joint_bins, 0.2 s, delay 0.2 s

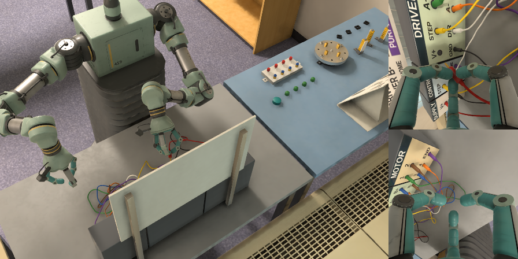R joints 85 69 -61 98 130 -124 -118, 496 -447 1090, 25 4 -97, -96 -14 -26, 26, tips 0 -21 133, 18 11 132, -18 11 132. L joints 60 1 -60 110 68 -137 145, 552 -78 1021, 72 -15 -68, -66 -45 -60, 9, tips 0 14 132, 9 -5 131, -12 -7 133. Torso joints 382. Base. Camera 1300 -538 2317, -49 37 -79, 57 82 3

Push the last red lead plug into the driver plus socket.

128 128 128 128 128 128 128 47 128 128 128 128 128 128 128 128 128 129 113 127 95 112 123 144 0 128 127 128 126 129 127 129 128 127 128 128 128 128
